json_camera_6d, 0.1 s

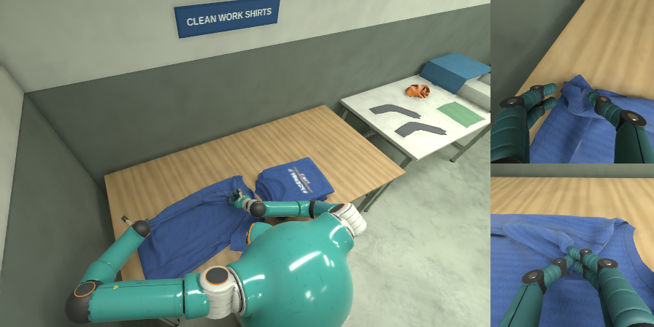R -73 180 1235, -55 -11 83, 77 -47 44, 0, tips 0 -6 146, 12 2 147, -12 6 147. L -502 308 1063, -46 26 85, 59 -63 51, 46, tips 0 32 146, 12 -31 147, -12 -31 147. Base. Camera 1099, 4 -64 -76
{"right": {"position": [-0.073, 0.180, 1.235], "rotation": [-0.340, -0.877, -0.340, 0.766, -0.468, 0.441], "gripper": 0.000, "thumb": [0.000, -0.006, 0.146], "index": [0.012, 0.002, 0.147], "middle": [-0.012, 0.006, 0.147]}, "left": {"position": [-0.502, 0.308, 1.063], "rotation": [-0.662, -0.737, -0.138, 0.591, -0.626, 0.509], "gripper": 0.046, "thumb": [0.000, 0.032, 0.146], "index": [0.012, -0.031, 0.147], "middle": [-0.012, -0.031, 0.147]}, "base": [0.000, 0.000, 0.000]}

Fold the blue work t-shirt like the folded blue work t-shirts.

{"right": {"position": [-0.073, 0.180, 1.236], "rotation": [-0.340, -0.877, -0.340, 0.766, -0.468, 0.441], "gripper": 0.000, "thumb": [0.000, 0.023, 0.127], "index": [0.012, -0.021, 0.134], "middle": [-0.012, -0.018, 0.134]}, "left": {"position": [-0.501, 0.305, 1.062], "rotation": [-0.758, -0.634, -0.152, 0.485, -0.704, 0.519], "gripper": 0.045, "thumb": [0.000, 0.032, 0.146], "index": [0.012, -0.031, 0.147], "middle": [-0.012, -0.031, 0.147]}, "base": [0.000, 0.000, 0.000]}
